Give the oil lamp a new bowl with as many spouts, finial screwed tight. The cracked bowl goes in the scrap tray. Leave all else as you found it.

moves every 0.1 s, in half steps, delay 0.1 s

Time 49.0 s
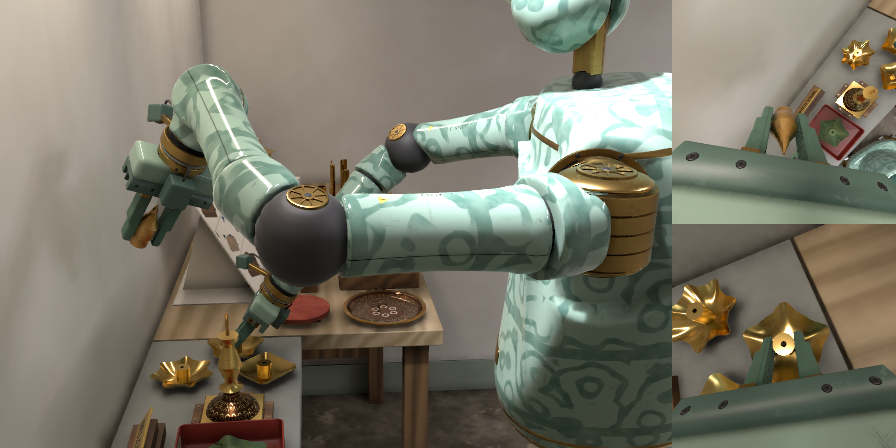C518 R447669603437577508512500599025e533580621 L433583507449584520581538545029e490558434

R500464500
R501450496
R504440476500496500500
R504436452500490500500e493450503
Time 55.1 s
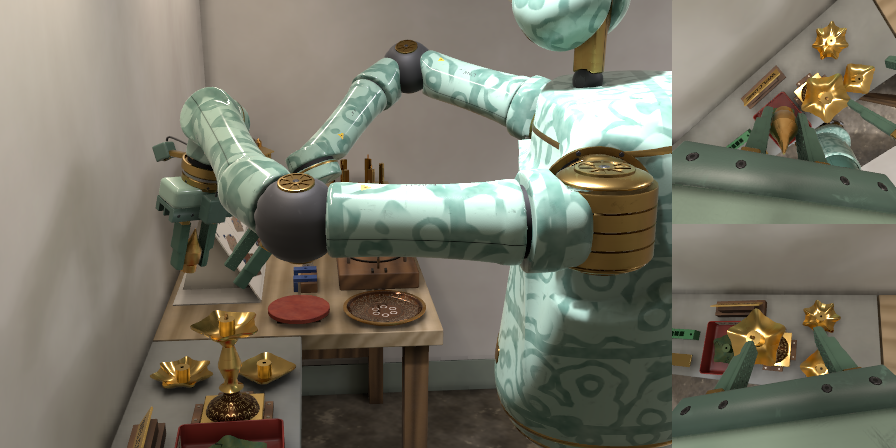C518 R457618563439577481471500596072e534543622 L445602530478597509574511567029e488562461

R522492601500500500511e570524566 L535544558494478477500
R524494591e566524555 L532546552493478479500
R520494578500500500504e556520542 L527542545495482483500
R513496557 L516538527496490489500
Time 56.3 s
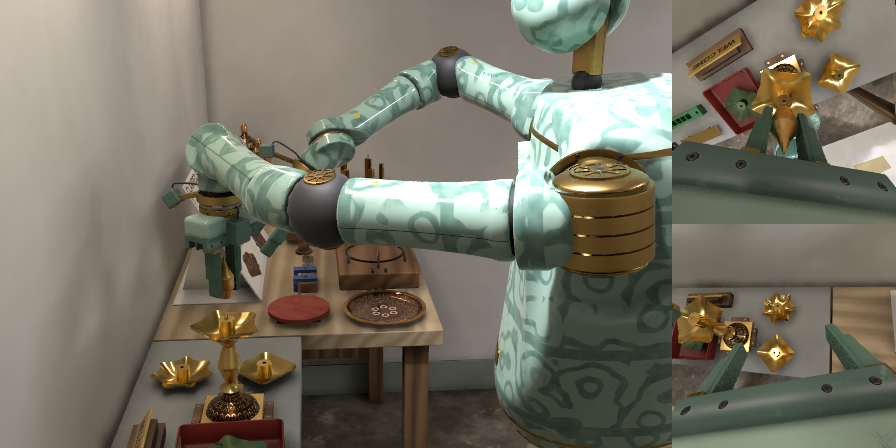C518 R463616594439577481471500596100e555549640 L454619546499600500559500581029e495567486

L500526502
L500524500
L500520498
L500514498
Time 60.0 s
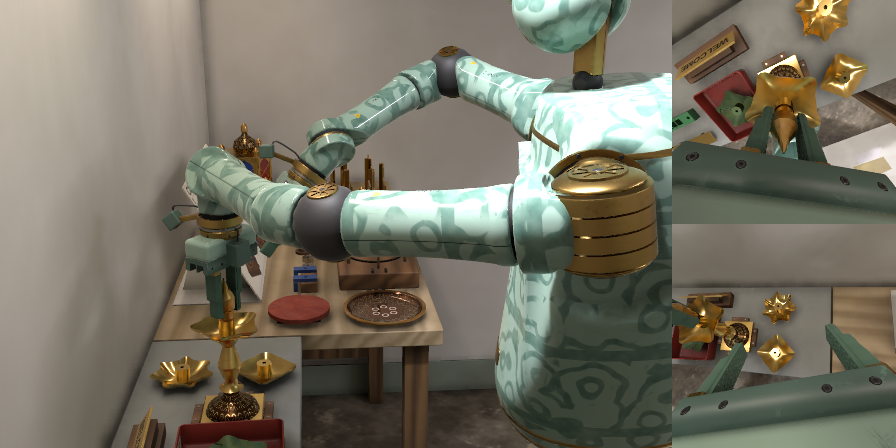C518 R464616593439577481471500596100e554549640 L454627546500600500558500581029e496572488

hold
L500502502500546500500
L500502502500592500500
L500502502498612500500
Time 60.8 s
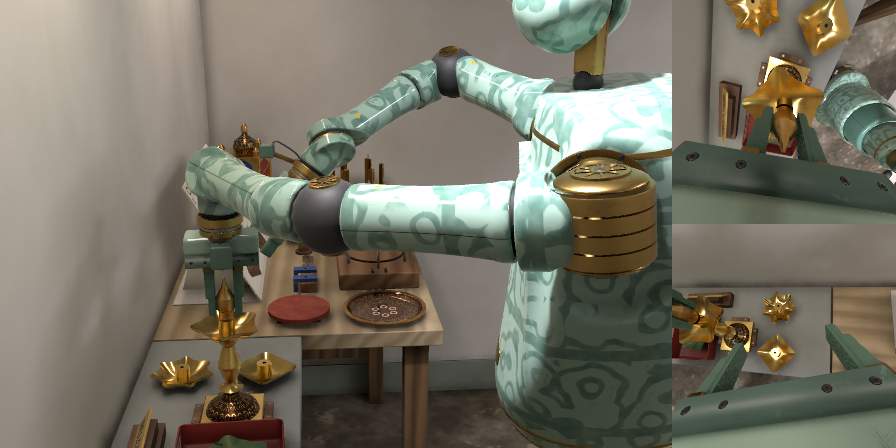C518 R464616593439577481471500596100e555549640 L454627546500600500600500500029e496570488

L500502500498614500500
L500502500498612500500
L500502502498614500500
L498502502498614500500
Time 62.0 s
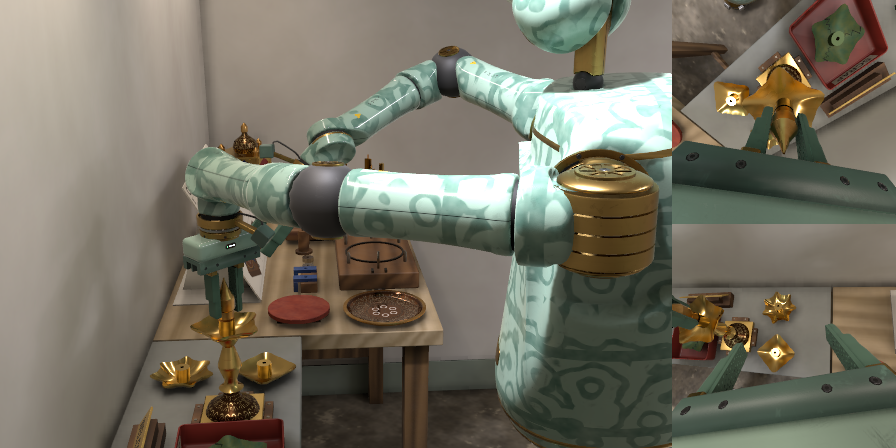C518 R464616593439577481471500596100e555549640 L454628546501600501420501440029e496565487

L498502502498614502500
L500502502498614502500
L500502502498614502500e502504502
L500502502498614502500
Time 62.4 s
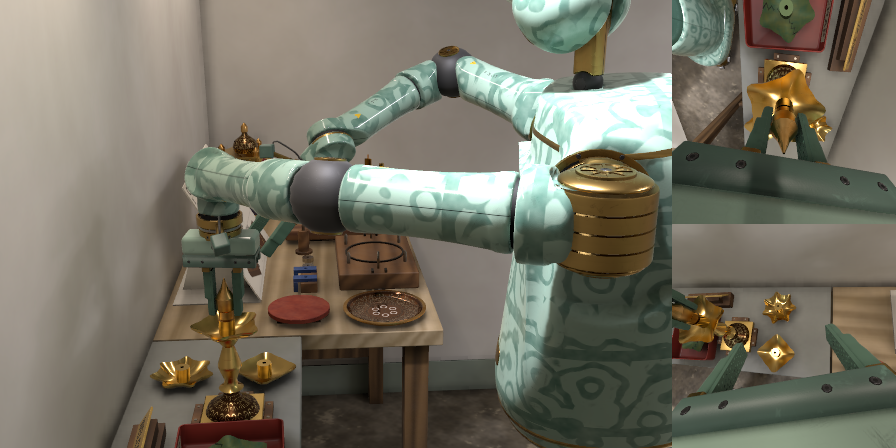C518 R464616593439577481471500596100e555549640 L454628546501600501402501519029e496563488

L500502502500614502500
L500502502500614500500
L500502502498614500500
L500502502498614500500
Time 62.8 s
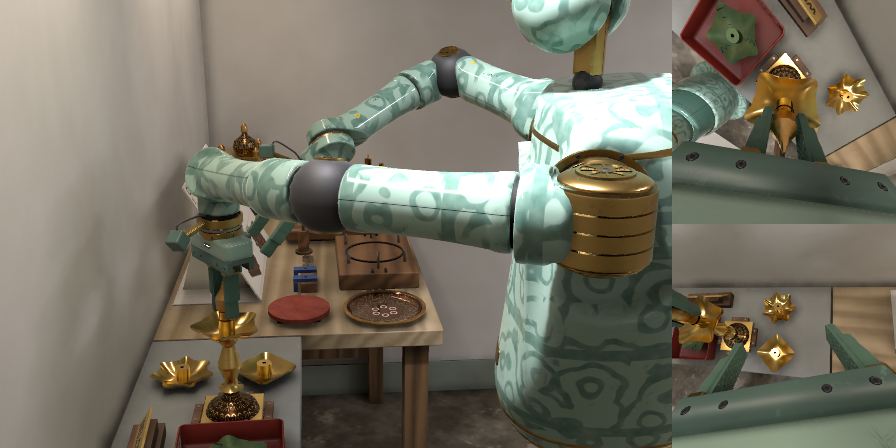C518 R463616593439577481471500596100e555549640 L454628546500600500448500585029e496563488

L500502502498608500500
L500502500498568500500
hold
hold
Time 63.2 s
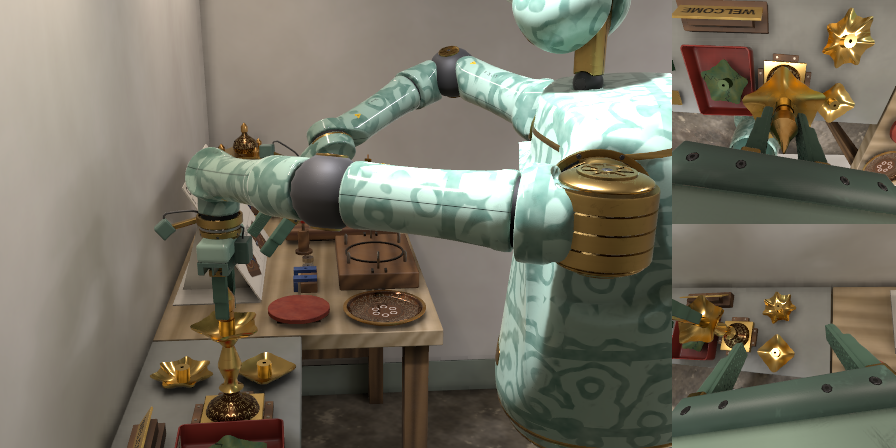C518 R464616593439577481471500596100e555549640 L454628546500600501515499599029e496562488

hold
L500502500500456502510
L500502500500410502500
L500500500500390500500
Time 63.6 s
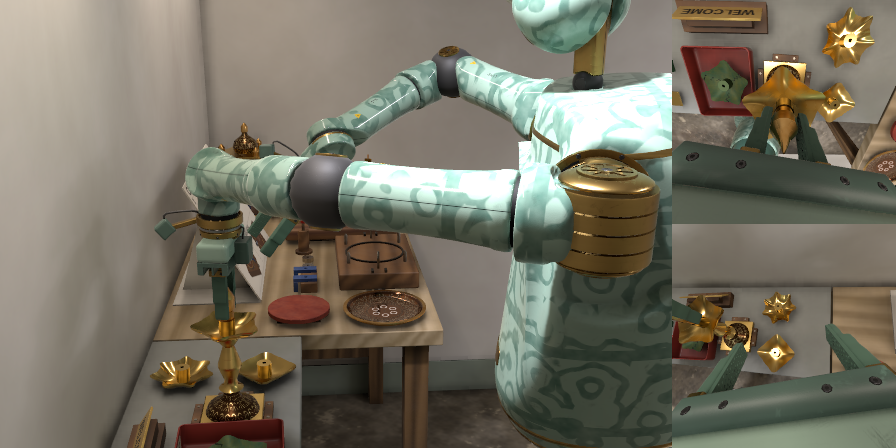C518 R464616593439577481471500596100e555549640 L454628546500600501505499600039e496562488

L502498500500390500500
L502498500500390500500
L502500500500388500500
L500500498502388500500
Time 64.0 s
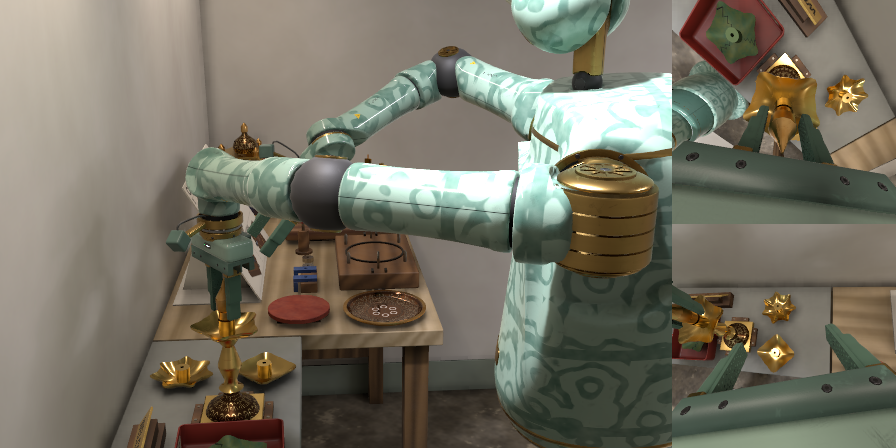C518 R463616593439577481471500596100e555549640 L454628546500600500431500572039e496563488

L500498498502390502500
L500498498500390502500
L502500500500390500500e502512500
L502500500502388500500
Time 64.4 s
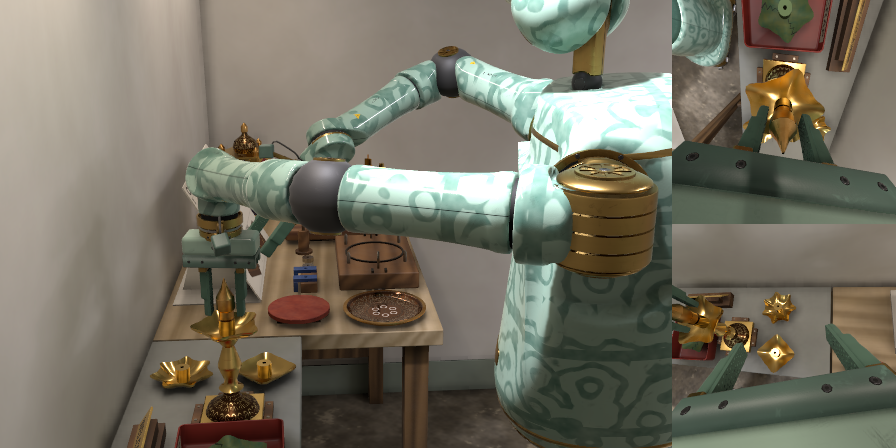C518 R463616593439577481471500596100e555549640 L454628546500600500400500498039e496564488

L500498500502388502500
L500498500500390502500
L502498500500390500500
L502498498502390500500
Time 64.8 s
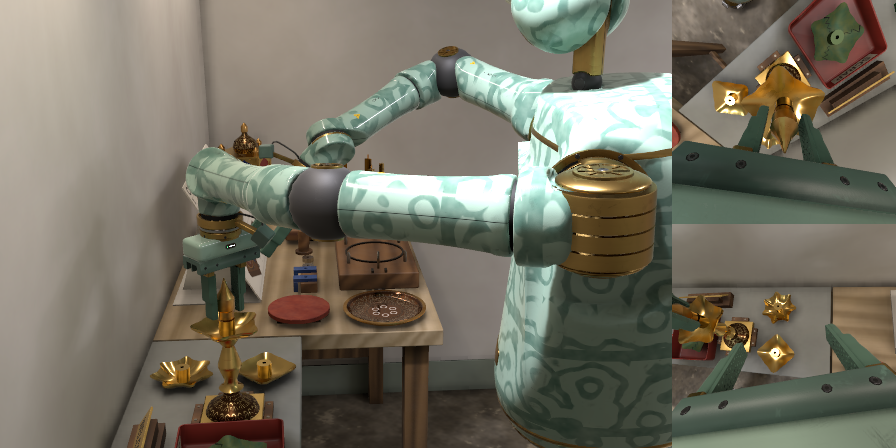C518 R463616593439577481471500596100e555549640 L454628546500600500434500425039e496566488

L502498498502390500500
L500500498500390500500
L502500500500388500500
L502498500500388502500
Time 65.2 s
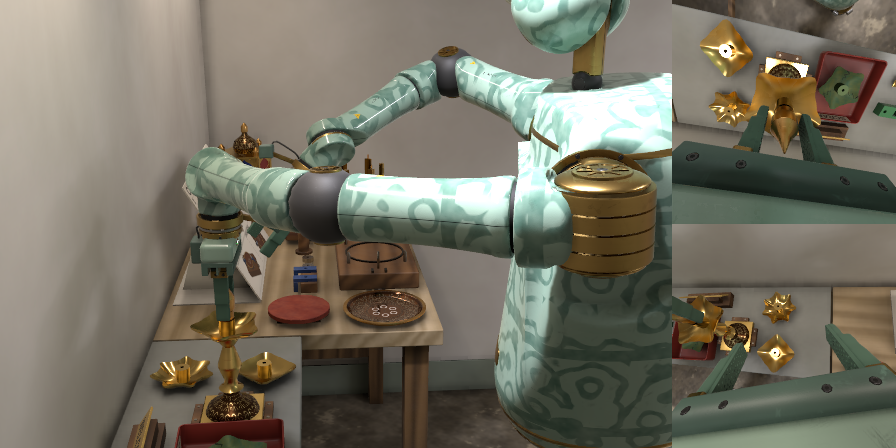C518 R463616593439577481471500596100e555549640 L454628546500600500510500400039e496567487

L502498500500390502500
L500500498502390500500
L500500500502388500500e502514498
L500498500502390500500
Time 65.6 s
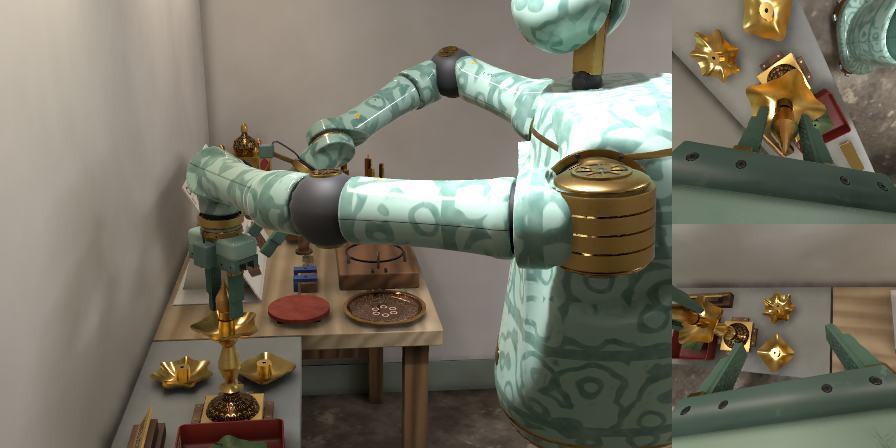C518 R463616593439577481471500596100e555549640 L454628546500600500580500439039e496568487

L502498500500390500500
L502498498500390500500
L502500498500388500500
L502500500502390500500
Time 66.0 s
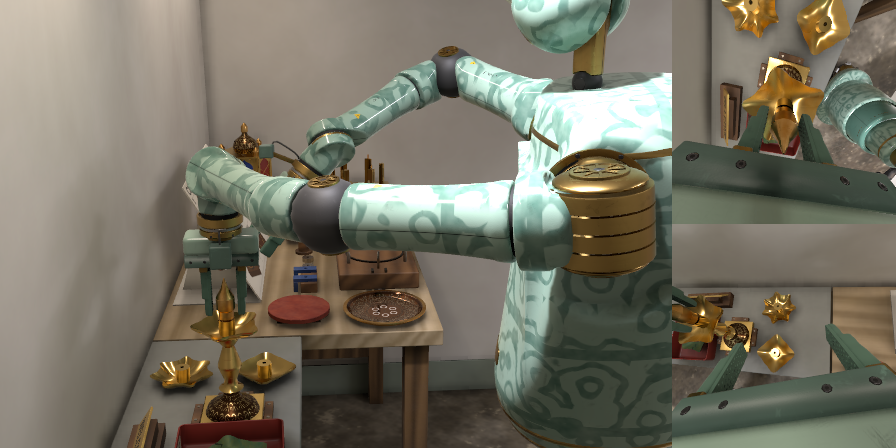C518 R463616594439577481471500596100e555549640 L454628546500600500598500517039e496570487

L500498500502394502500
L500498498500428502500
L502498498500472500461
L502500500500532498500
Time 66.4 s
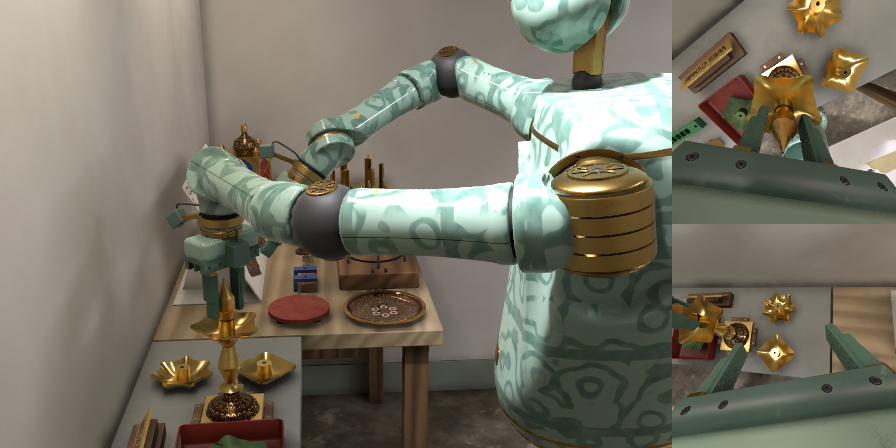C518 R463616593439577481471500596100e555549640 L454628546500600500564500577039e496571487

L502500500500584498500
L502500500498608500500
L502500500498612500500
L502500500498614500500
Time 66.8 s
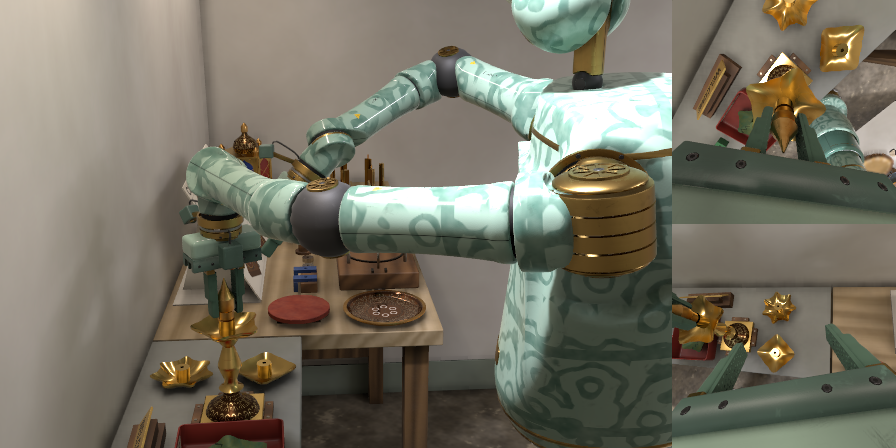C518 R463616593439577481471500596100e554549640 L454628546500600500592500540029e496570487

L502500500498614500500
L502500500498612500500
L500500500498612500500
L500500500498612500500
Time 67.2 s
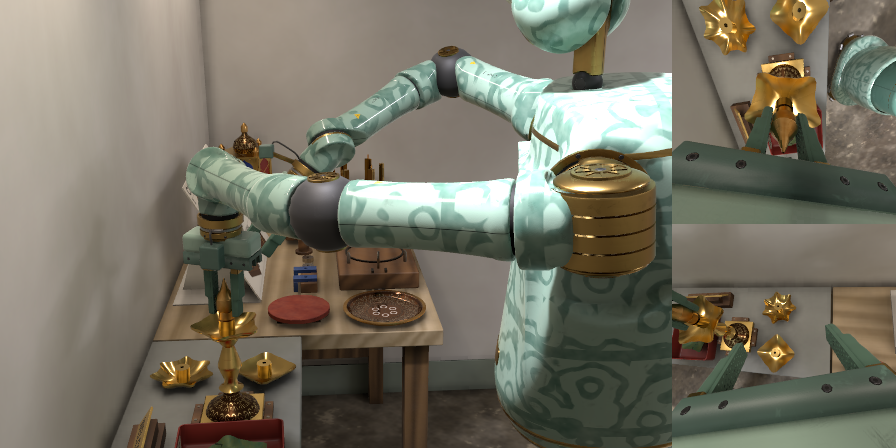C518 R463616593439577481471500596100e554549640 L454628546500600500591500459029e495568487

L500500500498612500500e502500502
L500500500498612500500
L500500500498612500500
L500500500498612500500
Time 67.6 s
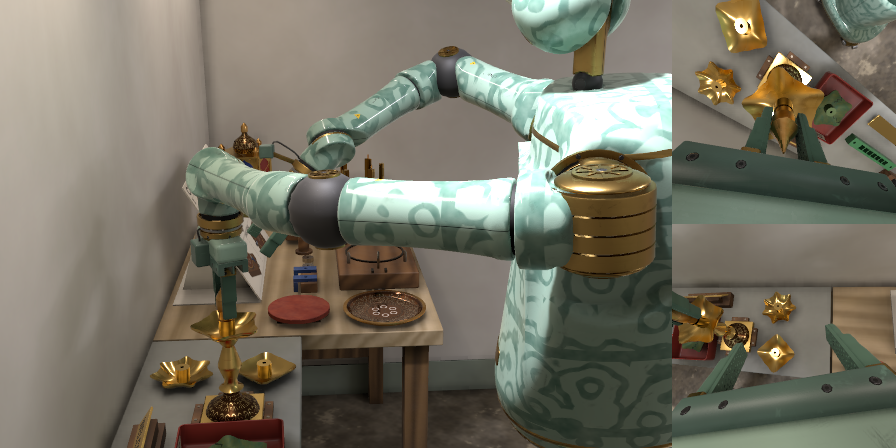C518 R463616593439577481471500596100e555549640 L454628546500600501531501405029e495567487

L500500500498612502500
L500500500498612502500
L500500500498614502500
L500500500498612502500
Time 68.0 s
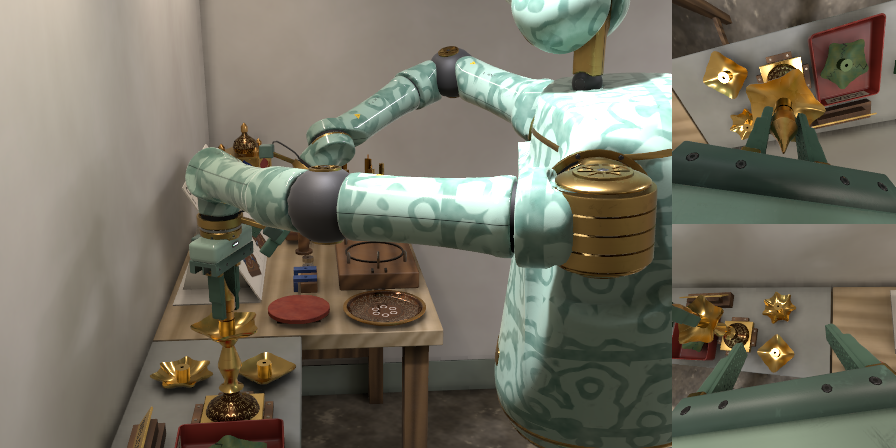C518 R463616593439577481471500596100e555549640 L454628546500600501450501413029e495566487

L500500500498612502500
L500500500498612502500
L500502500498612502500
L500502500498612502500
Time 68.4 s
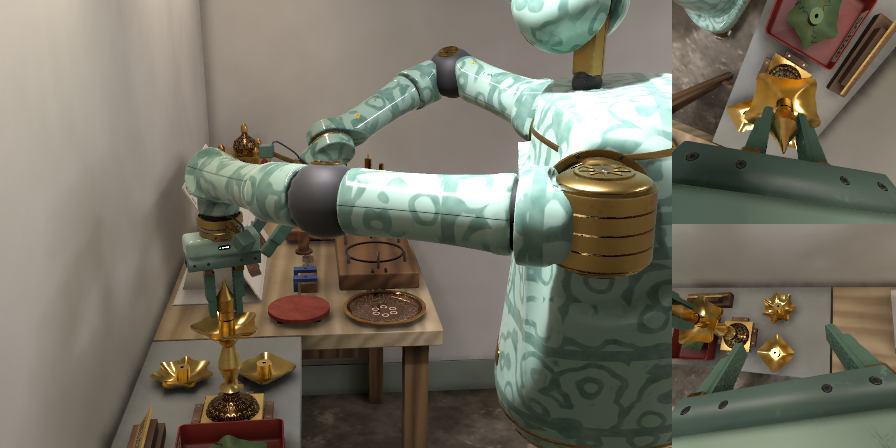C518 R463616593439577481471500596100e555549640 L454628546501600501402501478029e495564487

L500502500498612502500
L500502500498612502500
L500502500498612502500
L502502500498612502500
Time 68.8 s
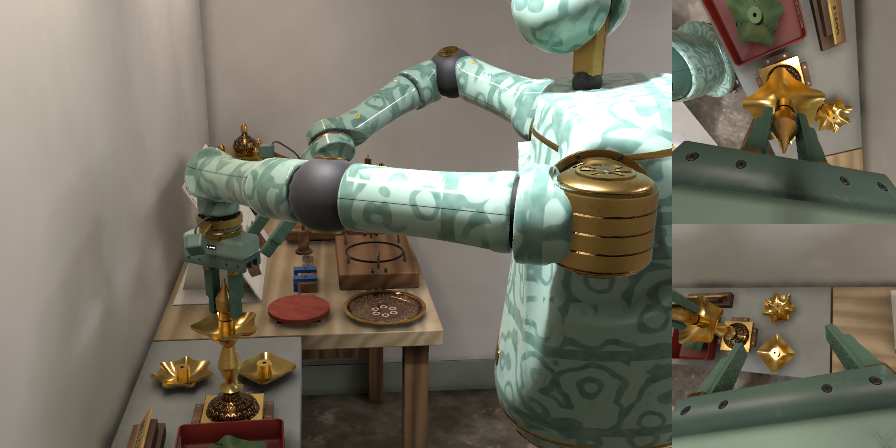C518 R463616593439577481471500596100e555549640 L454628546501600500418500557029e496563488

L502502500500612502500
L502502500500614500500
L502502500498606500500
L502502500498568500500
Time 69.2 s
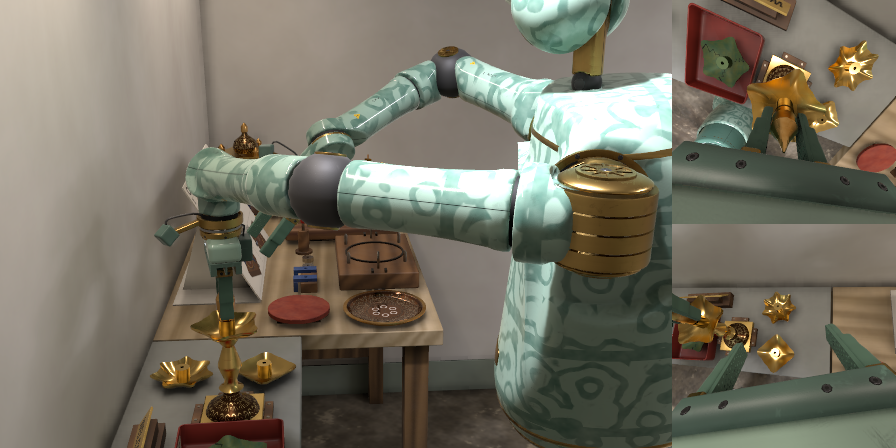C518 R463616593439577481471500596100e555549640 L454628546500600500487500599029e496562488

hold
hold
hold
L502502500500454500510
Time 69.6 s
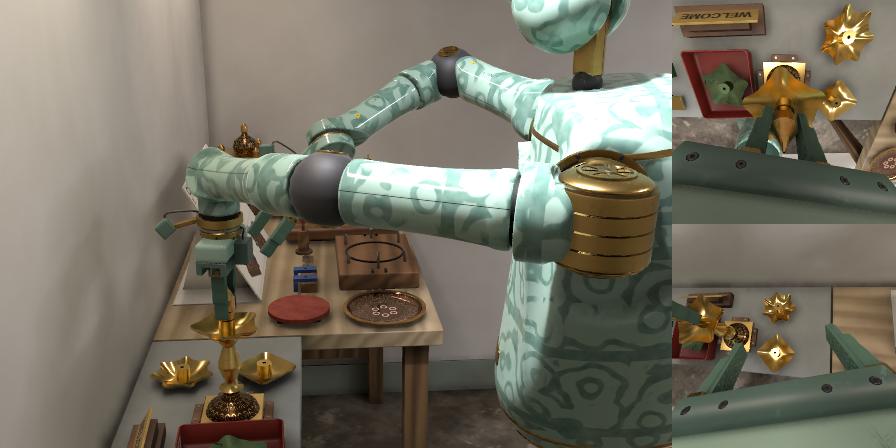C518 R463616593439577481471500596100e555549640 L454628546500600501517499598029e496562488

L502502500500408500500e500510500
L500500500500390500500
L500498498500390502500
L502498498500388502500
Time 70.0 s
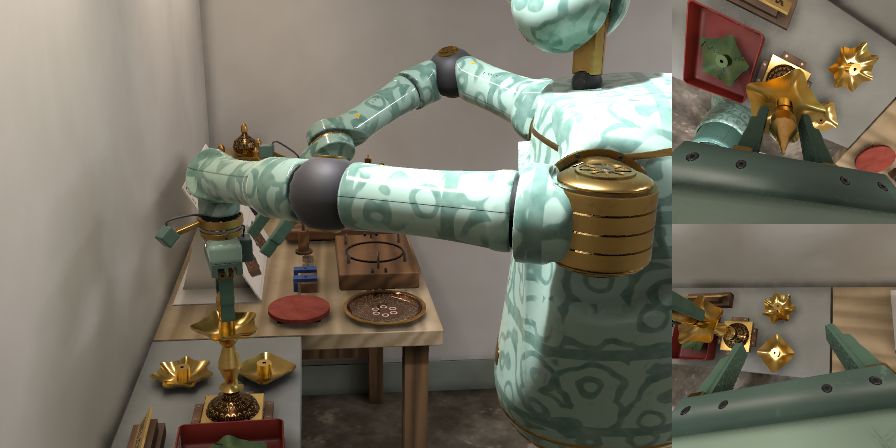C518 R463616594439577481471500596100e555549640 L454628546500600500465500594039e496563488

L500498498500388500500
L500500500502390500500
L502500500502388502500
L502498500500390502500
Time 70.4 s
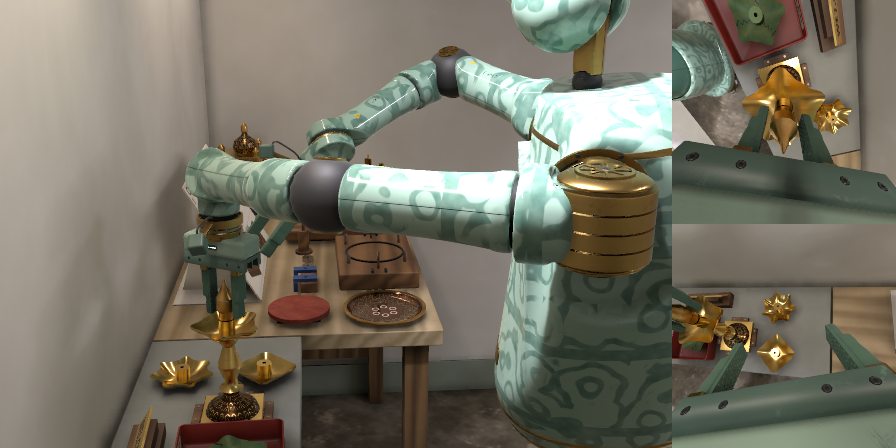C518 R463616594439577481471500596100e555549640 L454628546500600500407500538039e496564488

L500498500502388500500
L500498500502388500500
L500500498500390500500
L502500498500390500500e500512498
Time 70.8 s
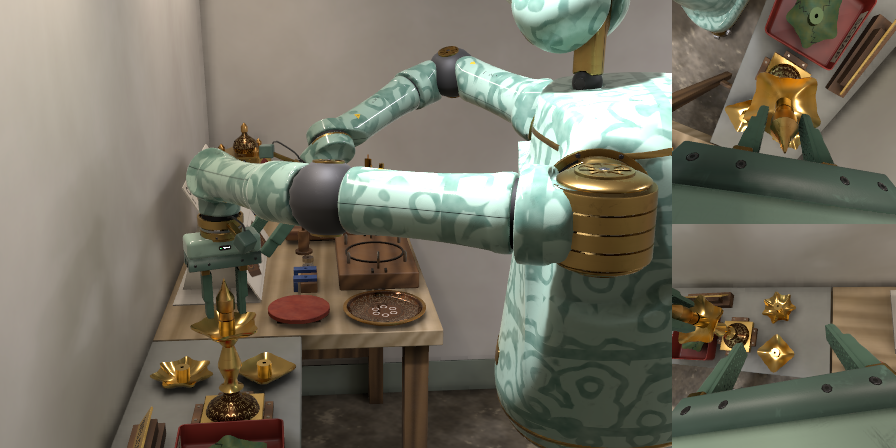C518 R463616593439577481471500596100e555549640 L454628546500600500409500458039e496564488

L502498500502390502500
L500498500502388502500
L500498500500388500500
L502500500500390500500
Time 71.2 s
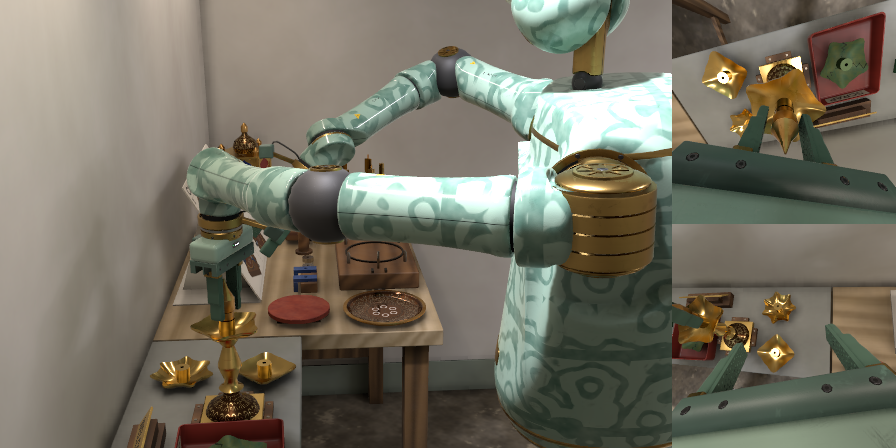C518 R463616593439577481471500596100e555549640 L454628546500600500469500405039e495566487

L502500500500390500500
L500500498502390500500
L500500498502390502500
L502498500500390502500
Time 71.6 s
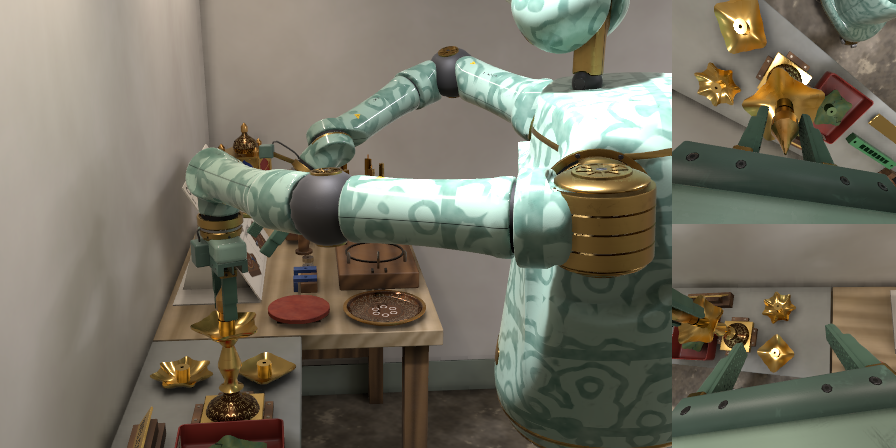C518 R463616594439577481471500596100e555549640 L454628546500600500549500413039e496567487

L502498500500390500500
L502498500502390500500
L500500498502390500500
L500500498502388500500e500514500
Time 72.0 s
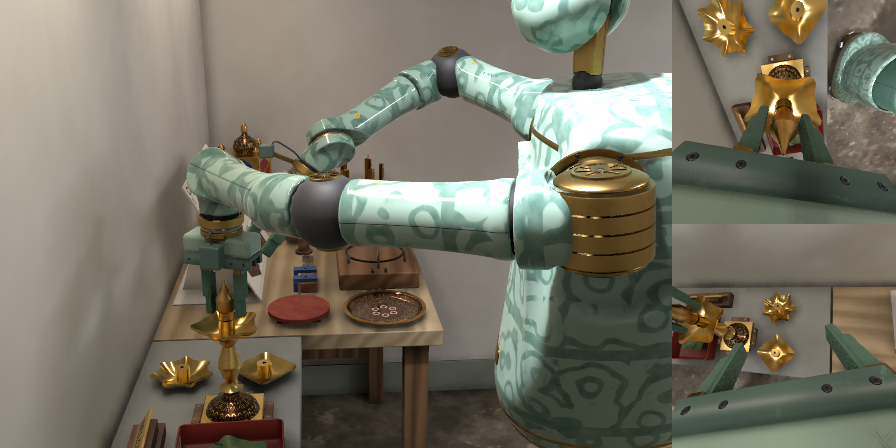C518 R463616594439577481471500596100e555549640 L454628546500600500597500476039e496569487

L500498498500388500500
L502498500500390500500
L502500500500396500500
L500500500502428500500
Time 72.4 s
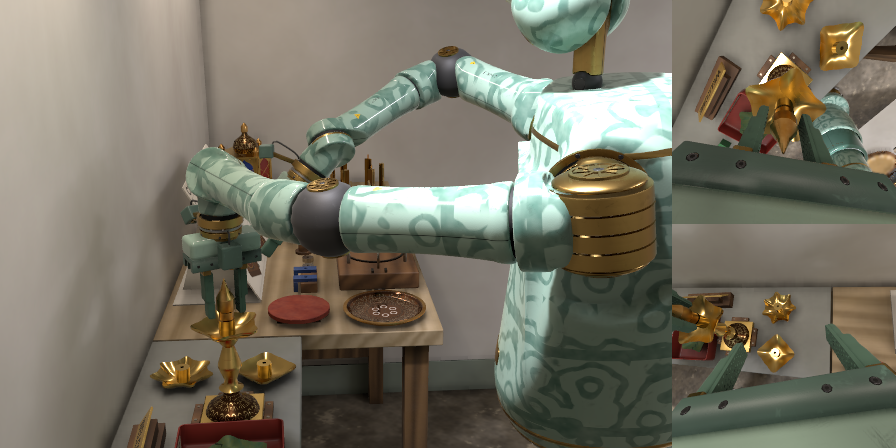C518 R463616594439577481471500596100e555549640 L454628546500600500583500555039e496571487

L500498500500470500461
L502498498500532500500
L502500500500584500500
L500500500500608500500
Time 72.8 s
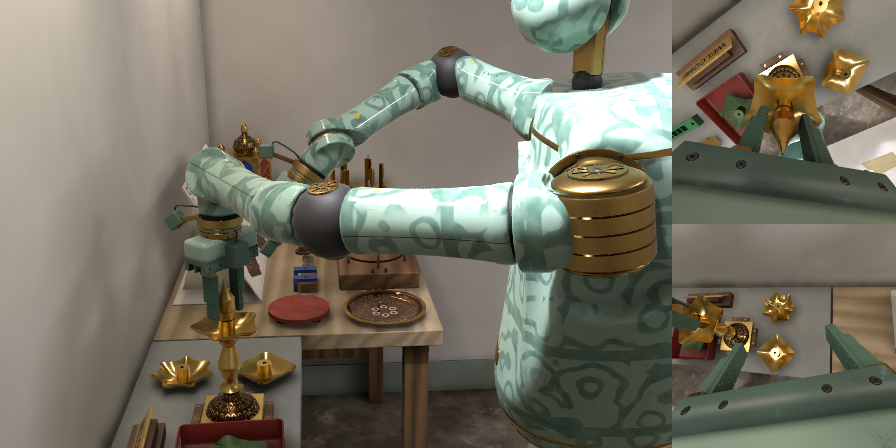C518 R463616593439577481471500596100e554549640 L454628546500600500569500572039e496571487

L500498498498612500500
L502498498498612500500
L502500500500612500500
L500500500500612500500
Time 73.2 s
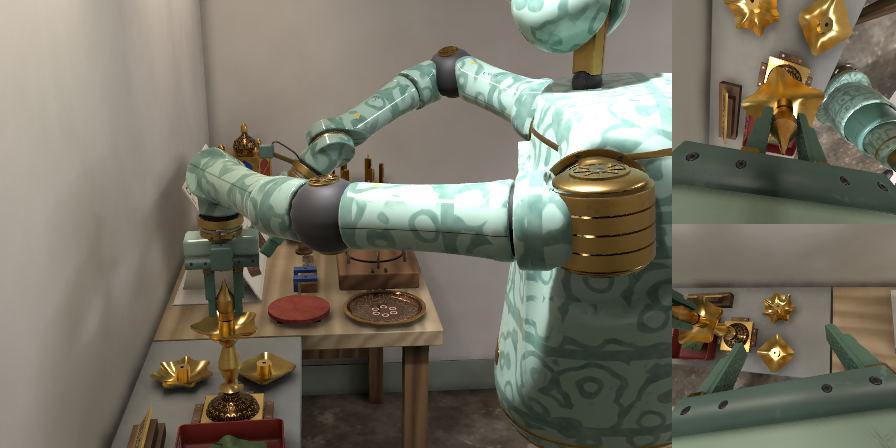C518 R463616593439577481471500596100e554549640 L454628546500600500600500499029e496569487

L500500500500614500500
L500500500498612500500
L500500500498612500500
L500500500498612500500
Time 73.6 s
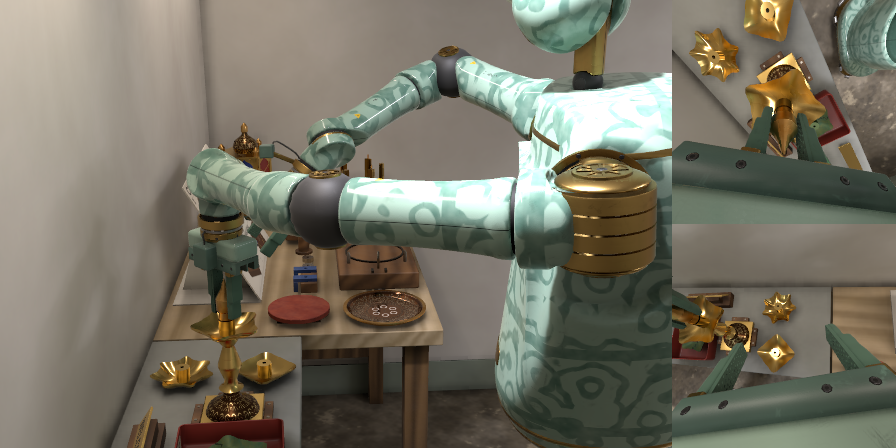C518 R463616593439577481471500596100e554549640 L454628546500600500567500425029e496567487

L500500500498612500500
L500500500498612500500e501500504
L500500500498612500500
L500500500498612500500
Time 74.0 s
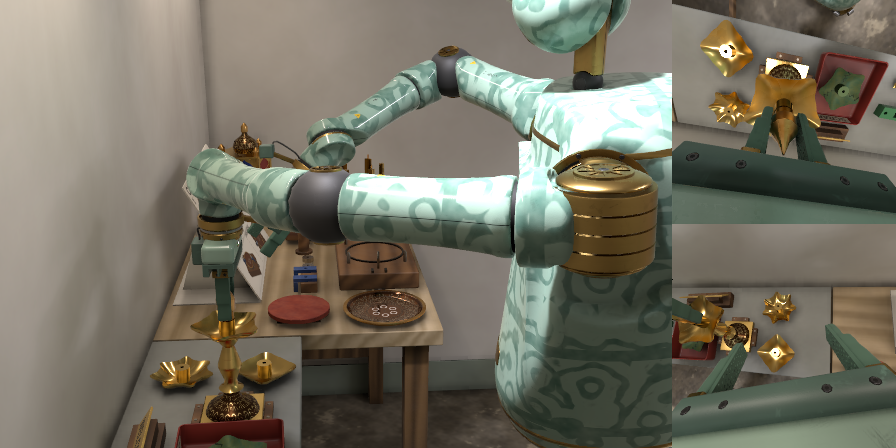C518 R463616593439577481471500596100e554549640 L454628546500600501490501401029e495566487

L500500500498612502500
L500500502498614502500
L500500502498612502500
L500500502498612502500
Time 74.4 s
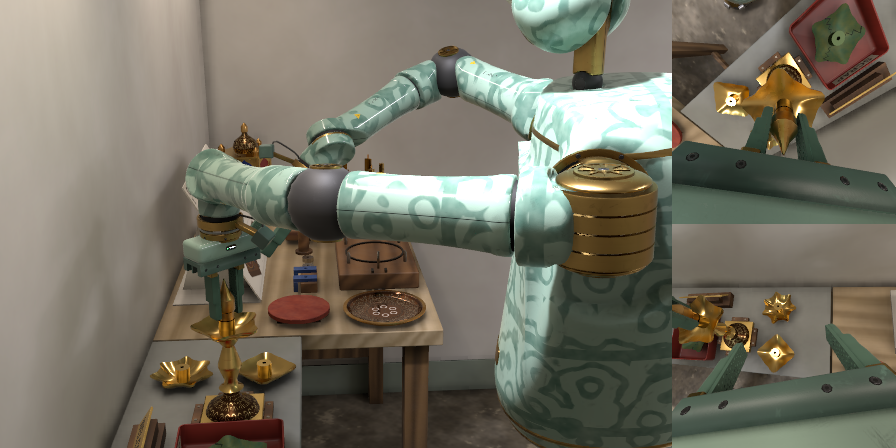C518 R463616593439577481471500596100e554549640 L454628546501600501420501441029e495565487

L500500502498614502500
L500500502498614502500
L500500502498612502500
L502500502498612502500
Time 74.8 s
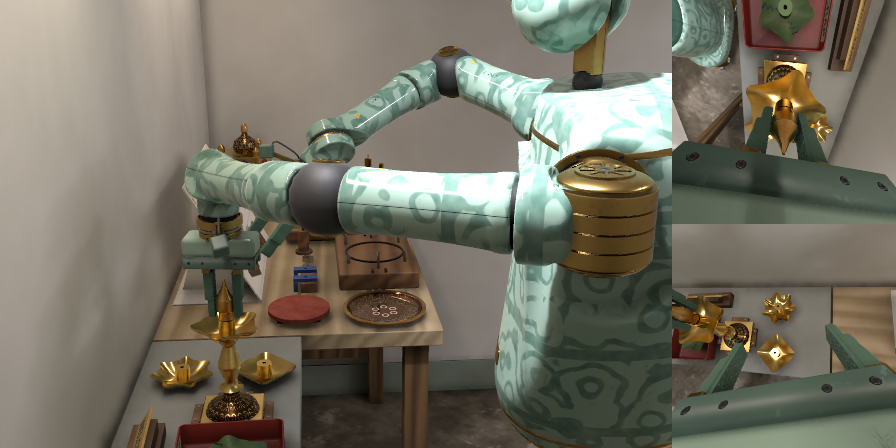C518 R463616593439577481471500596100e554549640 L454628546501600501402501520029e496564487

L502500502498612502500
L502500502500614502500
L502500502500614500500
L502500500498612500500
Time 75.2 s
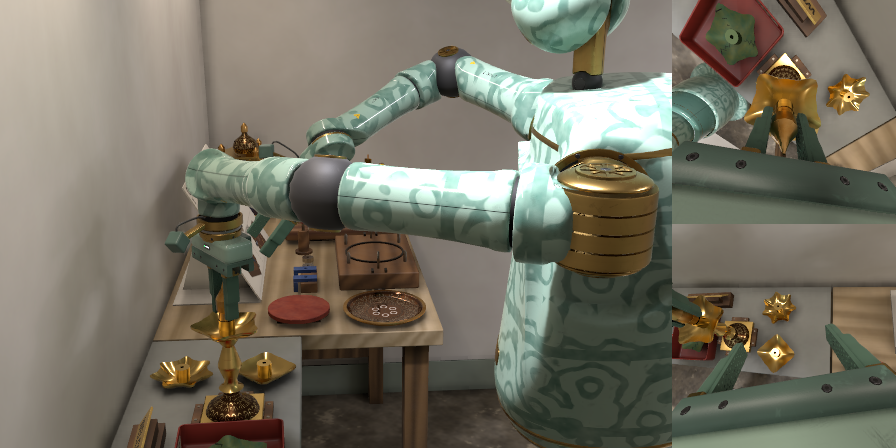C518 R463616593439577481471500596100e554549640 L454628546500600500449500586029e496563488

L502500500498604500500
L502500500498566500500
hold
hold
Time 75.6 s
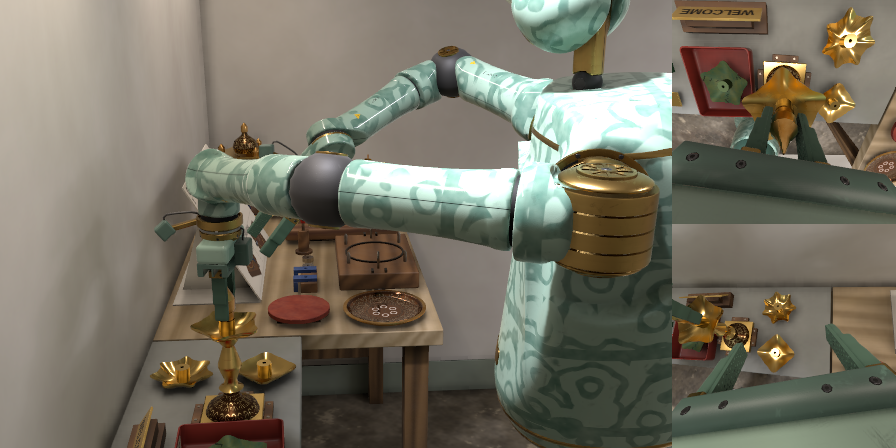C518 R463616593439577481471500596100e555549640 L454628546500600501516499599029e496562488

hold
L502500500500454500510
L502500500500408500500
L502500500500390500500e500510500
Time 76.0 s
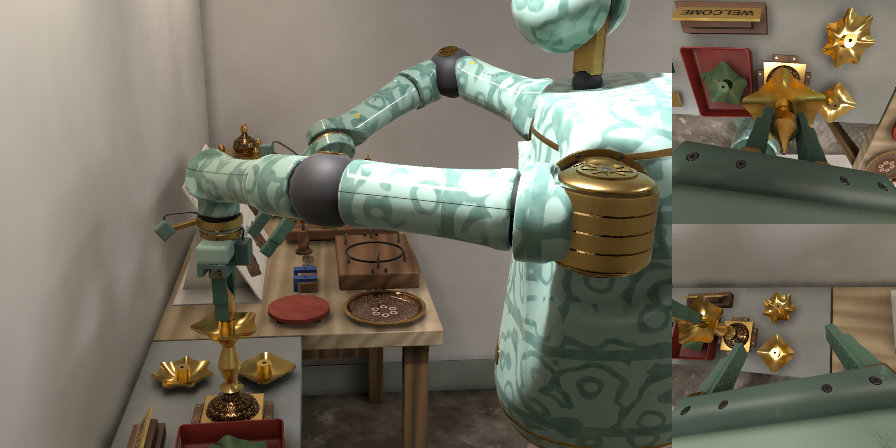C518 R463616593439577481471500596100e555549640 L454628546500600501505499600037e496562488

L500498498500390502500
L500500498500390502500
L502500498500390500500
L502500500502388500500
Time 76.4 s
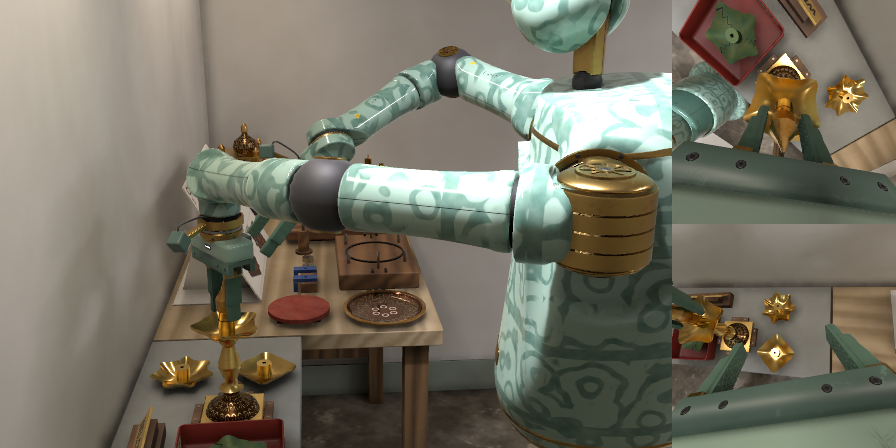C518 R463616593439577481471500596100e555549640 L454628546500600500431500572039e496563488

L500498500502388502500
L500498500502390502500
L500498500502390500500
L500498500500390500500
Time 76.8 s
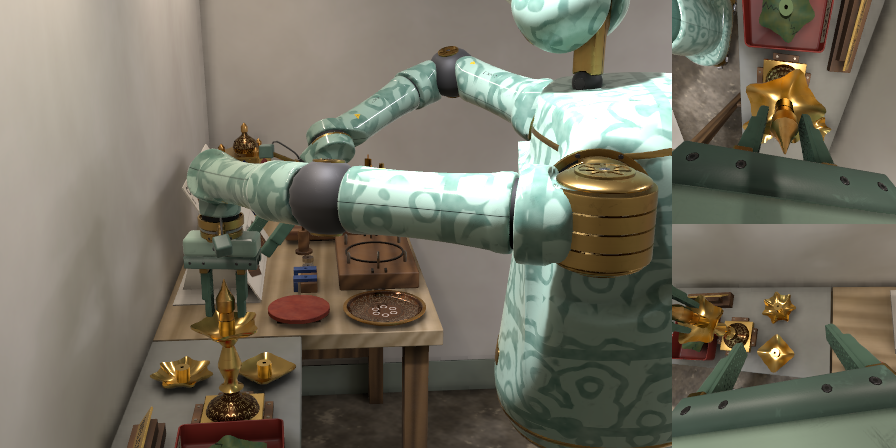C518 R463616593439577481471500596100e555549640 L454628546500600500400500497039e496564488

L502500498500388500500
L502500498502390500500
L500500498502390502500e497512495
L500498500500390500500
